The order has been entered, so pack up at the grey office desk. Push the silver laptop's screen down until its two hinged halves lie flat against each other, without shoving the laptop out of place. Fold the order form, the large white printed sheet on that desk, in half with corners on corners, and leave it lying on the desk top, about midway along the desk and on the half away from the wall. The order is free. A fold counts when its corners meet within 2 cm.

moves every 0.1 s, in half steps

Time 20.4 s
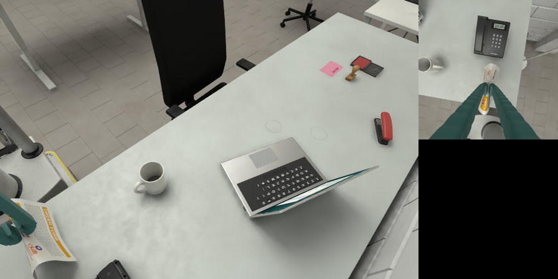C553 R389657295501600499433500426006e284505356

hold
hold
hold
hold
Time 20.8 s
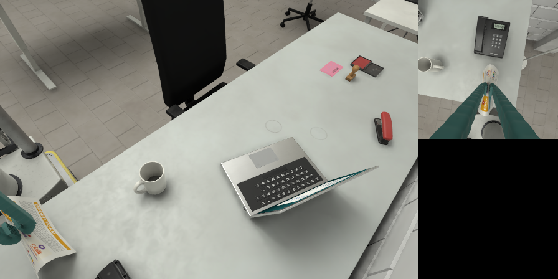C553 R389656295500600500433500426006e285505356

hold
hold
hold
hold
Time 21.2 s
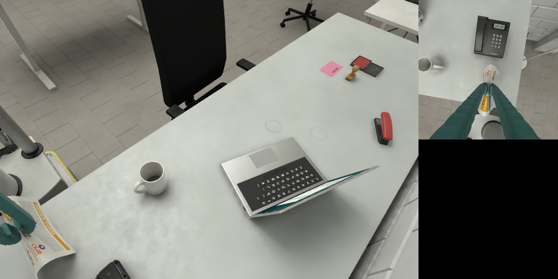C553 R389656295500600500433500426006e285505356

hold
hold
hold
hold
R504472505
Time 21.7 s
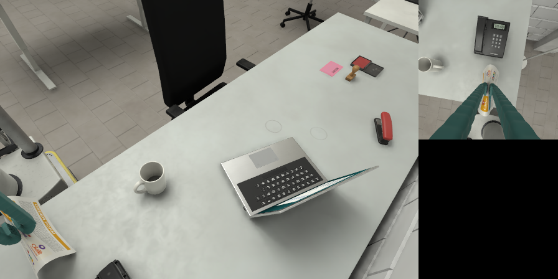C553 R389655295500600500433500426006e285505356

R513444512
R526420525502500499500
R538418535504500499500
R555432552507502495500
